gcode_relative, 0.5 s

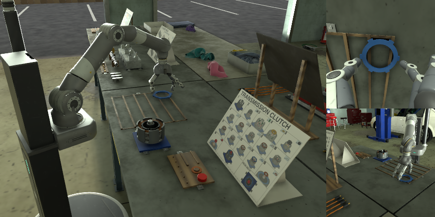R 718 143 903, 1 -1 -100, 94 -33 1, 109, tips 0 -67 176, 30 125 157, 0 65 178, -30 125 157. Base. Camera -273 -1195 1601, 53 72 -45, 80 -60 0

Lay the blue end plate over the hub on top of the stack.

G91 G1 X3.5 Y2.9 Z-19.7 A0.4 B-0.2 C-0.5 S109.6
